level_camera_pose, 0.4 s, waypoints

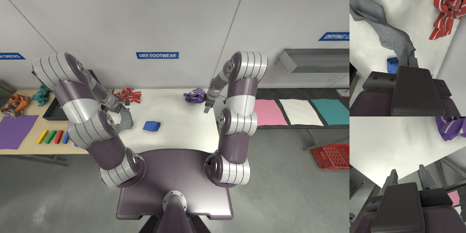R 227 677 461, 0 100 1, 35 -1 94, 60. L -348 664 437, 5 96 28, 25 -28 93, 8. Base. Head 0 60. Camera 1690, 0 87 50, 100 0 0
R557669365500600501535499594060 L413666359505596528525472593008 B500500500 E500500

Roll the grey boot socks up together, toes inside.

L415676367505597524522475594008
